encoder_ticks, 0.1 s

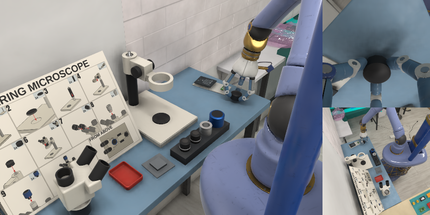R joints 57 37 29 111 -9 39 -153, 437 -198 27, 7 18 -98, -60 79 11, 32, tips 0 -24 145, 21 13 146, -21 12 145. Torso joints 472. Base. Camera -267 510 678, 70 -40 -59, -50 -86 -2
2699,2464,2376,3309,1947,2492,311,32,0,-24,145,21,13,146,-21,12,145,472,0,0,2048

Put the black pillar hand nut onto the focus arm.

2694,2421,2402,3302,1963,2540,316,17,0,-10,140,3,1,136,-4,2,138,472,0,0,2048
